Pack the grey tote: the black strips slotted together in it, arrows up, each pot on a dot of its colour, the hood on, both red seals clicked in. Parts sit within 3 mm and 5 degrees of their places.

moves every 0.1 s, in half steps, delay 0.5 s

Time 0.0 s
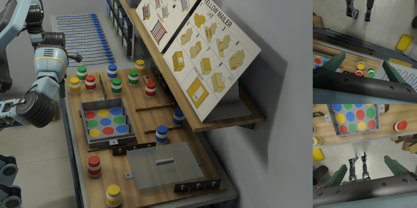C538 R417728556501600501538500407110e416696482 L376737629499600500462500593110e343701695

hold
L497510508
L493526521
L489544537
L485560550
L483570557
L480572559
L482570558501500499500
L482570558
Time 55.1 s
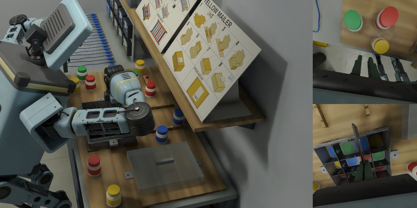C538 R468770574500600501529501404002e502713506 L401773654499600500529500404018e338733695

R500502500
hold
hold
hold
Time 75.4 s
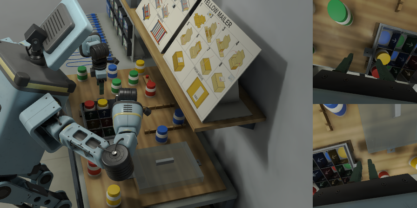C538 R488771535500600501529501404018e485728458 L453773624499600501529501404067e398727676

L524500541e503496497
L514500523e503496497
L507500513
L503502506500500500500
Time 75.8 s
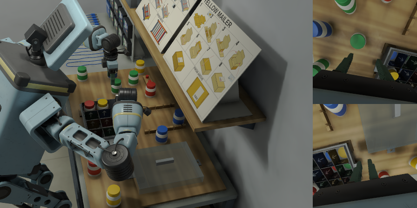C538 R488771535500600501529501404018e485728458 L464773644500600500530500405067e396727678

hold
L500500500
hold
hold
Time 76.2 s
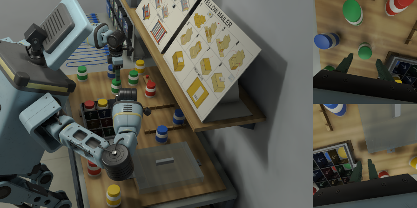C538 R488771535500600501529501404018e485728458 L467773650500600500530500404067e397727677

L501522499
L501542499
L501546499
L503536500
L500526500
L500514500
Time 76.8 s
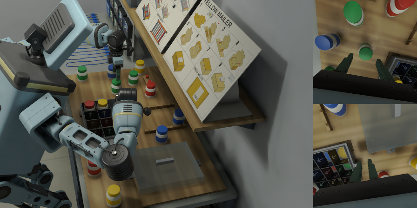C538 R488771535500600501529501404018e485728458 L468775650500600500530500404067e397728678

L500506500
hold
L500500500500500500472
hold
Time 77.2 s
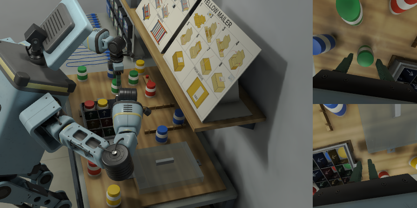C538 R488771535500600501529501404018e485728458 L468783650500600500529500404067e397733678

hold
hold
hold
hold
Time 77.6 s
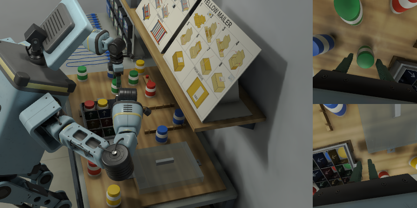C538 R488771535500600501529501404018e485728458 L468784650500600500529500404063e397733678

L500476500
L497448494500504500490
L491426475500512500500
L484418453500520500500e507452490
L476432431500526500500
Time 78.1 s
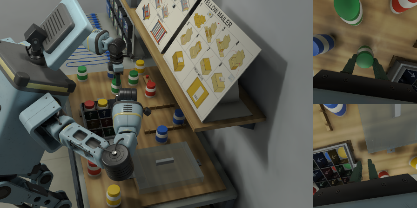C538 R488771535500600501529501404018e485728458 L468784650500600500529500404046e397733678

L469452415500532500500
L467472405500534500500
L467482403500534500500
L466488401500534500500e528488472
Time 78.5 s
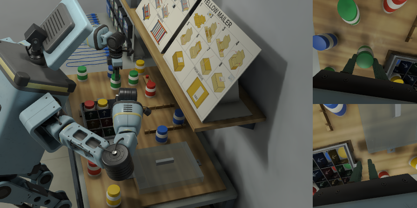C538 R488771535500600501529501404018e485728458 L466770645500600500521500402046e397726677

L466488401499534501500e530484467
L466486401499534501500e534484463
L466486401500534500500e535484456
L464492403500534500500
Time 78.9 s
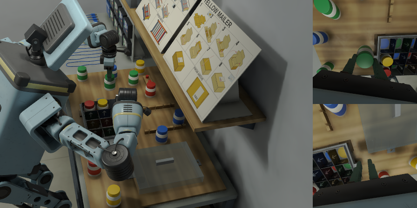C538 R488771535500600501529501404018e485728458 L459763625500600501497501400046e401722673

L466494404500532500500
L470506414499522501500
L476518428499514501500
L484524456
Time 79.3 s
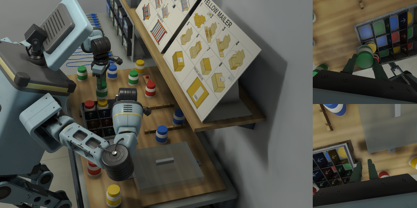C538 R488771535500600501529501404018e485728458 L452760603500600501471501404046e408719665

L494524483500502500500
L500518497
L500512500
hold
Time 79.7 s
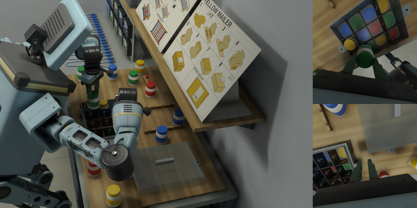C538 R488771535500600501529501404018e485728458 L445761585500600500454500411046e416719654

L500502500
hold
hold
hold
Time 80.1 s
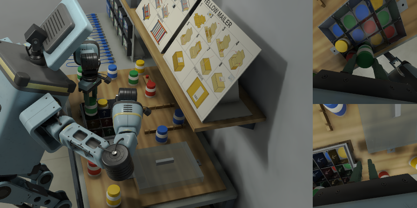C538 R488771535500600501529501404018e485728458 L444766582500600500453500412046e417721653

L500512500
L501528501501500499500e499504504
L501536501e500510503
L500536500
L499544499
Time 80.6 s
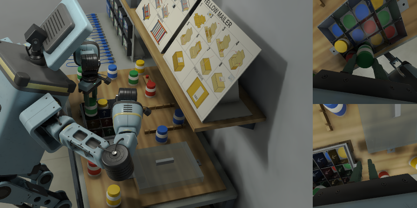C538 R488771535500600501529501404018e485728458 L444766582500600500453500412046e417721653

L500548500
L500538500
L500526500
L500514500
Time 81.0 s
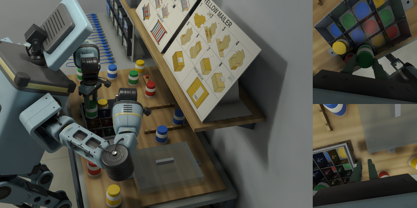C538 R488771535500600501529501404018e485728458 L444772582500600501453501412046e417724653

L500508500500500500511
hold
hold
hold
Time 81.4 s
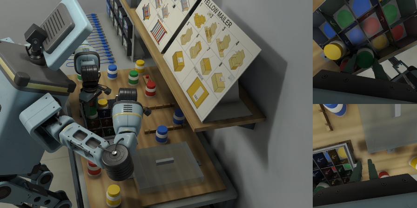C538 R488771535500600501529501404018e485728458 L444781582500600501453501412046e417729654

hold
hold
L500490500500500500511
L500478500
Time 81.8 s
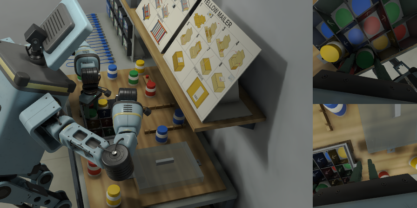C538 R488771535500600501529501404018e485728458 L444783582500600501453501412057e417730654

L500474503
L501476507
L503478517500498500500
L503482528500496500500
L509484554500490500500
L512484579500484500500e462492552
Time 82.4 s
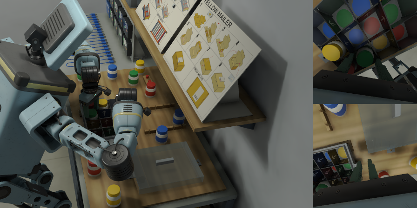C538 R488771535500600501529501404018e485728458 L444780582500600501453501412068e417728654

L514490596500474500500e449492565
L513496600500468500500e448500561
L513498603500464500500e446502557
L516500603500464500500e446502551
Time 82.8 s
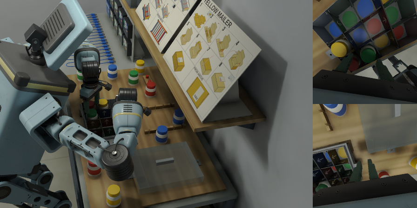C538 R488771535500600501529501404018e485728458 L445775587500600501455501411068e414726659

L517500602500464500500
L516500603500464500500
L515502602500464500500
L515500602500464500500
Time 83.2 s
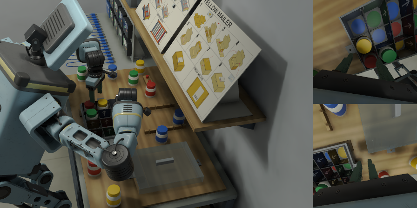C538 R488771535500600501529501404018e485728458 L448773608500600501475501403068e403726672

L515498602500464500500
L515500602500464500500e466498520
L515500602500464500500e475494514
L515500602501464499500
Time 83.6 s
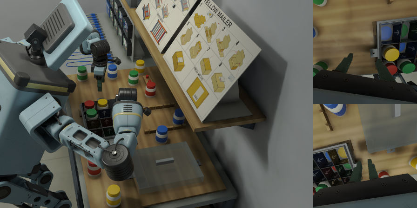C538 R488771535500600501529501404018e485728458 L451774631500600500502500400068e392727681

L516498603501468499500
L515500602500472500500
L513500583500482500500
L510500566500490500500
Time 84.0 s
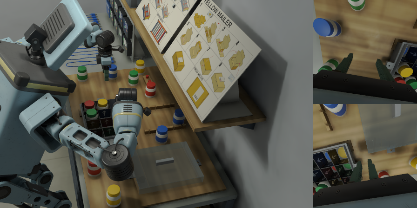C538 R488771535500600501529501404018e485728458 L455774653500600500530500404068e385727685

L507500544
L504500524
L503500511503500500500
L501500507
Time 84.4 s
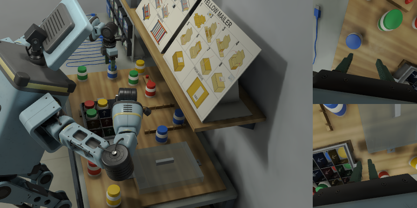C538 R488771535500600501529501404018e485728458 L458774675500600499551500414068e382728687

hold
hold
hold
L499522501
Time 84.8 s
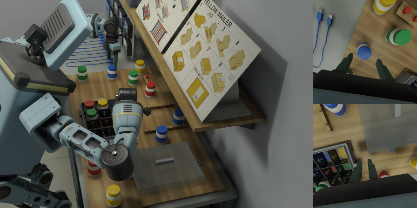C538 R488771535500600501529501404018e485728458 L459774684500600500553500415068e383728686

L499542504e493516504
L499546504e497514503
L501534501
L500524500
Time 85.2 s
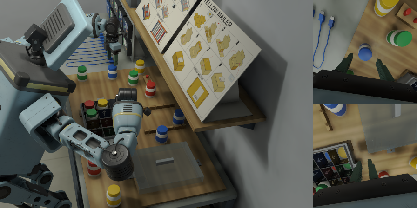C538 R488771535500600501529501404018e485728458 L459774685500600500553501415068e383728686

L499518499
L500506500
hold
L500500500500500500471
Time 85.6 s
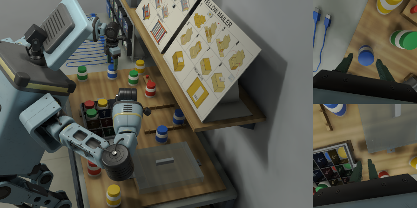C538 R488771535500600501529501404018e485728458 L459782685500600500553500415068e382731687

hold
hold
hold
hold
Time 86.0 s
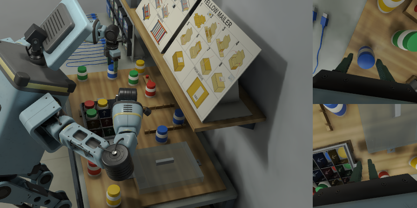C538 R488771535500600501529501404018e485728458 L459784685500600500553501415068e382732687

hold
hold
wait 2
L500500500500500500490
hold
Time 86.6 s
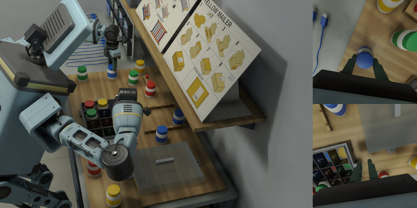C538 R488771535500600501529501404018e485728458 L459784685500600500553500415046e382732687

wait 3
L499474499
L500448492
L507428467
L508428441
L512444417e521468484
L517468404e532474479
L517484395
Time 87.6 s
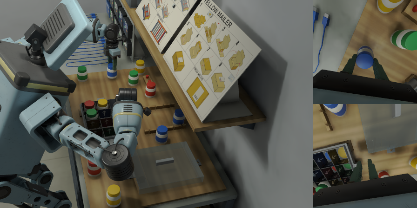C538 R488771535500600501529501404018e485728458 L459779684500600500553500415046e382730687

L517492395
L517494395
L517496395
L517496395e548490460
